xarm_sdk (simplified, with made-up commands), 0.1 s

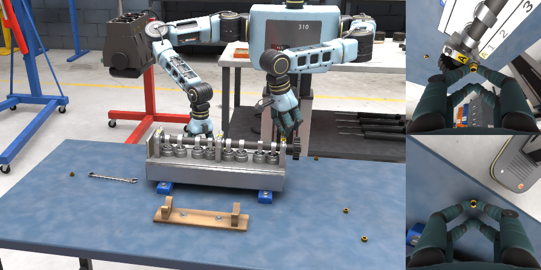R 345 -298 814, 0 0 -100, -55 84 0, 7, tips 19 -11 130, 19 12 130, -19 5 128, -19 -6 128. L 497 5 990, -17 24 -96, -82 -57 0, 8, tips 19 12 130, 19 -12 130, -19 -5 129, -19 7 129. Base. Camera 1728 -16 1516, -89 -18 -41, -19 98 -1
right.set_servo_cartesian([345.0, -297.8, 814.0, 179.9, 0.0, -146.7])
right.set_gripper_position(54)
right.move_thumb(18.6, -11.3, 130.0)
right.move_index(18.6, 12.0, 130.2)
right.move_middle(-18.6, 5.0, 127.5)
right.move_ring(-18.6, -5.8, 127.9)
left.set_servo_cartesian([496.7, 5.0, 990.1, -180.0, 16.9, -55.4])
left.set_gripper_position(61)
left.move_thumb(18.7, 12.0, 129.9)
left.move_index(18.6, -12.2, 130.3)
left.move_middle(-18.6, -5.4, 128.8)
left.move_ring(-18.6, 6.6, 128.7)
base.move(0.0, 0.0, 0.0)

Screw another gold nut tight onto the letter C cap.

right.set_servo_cartesian([345.3, -298.2, 812.9, 179.9, 0.1, -146.7])
right.set_gripper_position(0)
right.move_thumb(18.6, 2.1, 123.8)
right.move_index(18.6, -10.3, 118.9)
right.move_middle(-18.6, -9.7, 119.5)
right.move_ring(-18.6, 9.4, 119.7)
left.set_servo_cartesian([507.1, 8.6, 989.5, -180.1, 17.0, -92.4])
left.set_gripper_position(0)
left.move_thumb(18.7, 4.4, 127.1)
left.move_index(18.6, 0.6, 125.2)
left.move_middle(-18.6, 2.5, 124.9)
left.move_ring(-18.6, -0.6, 125.6)
base.move(0.2, -0.2, 0.0)
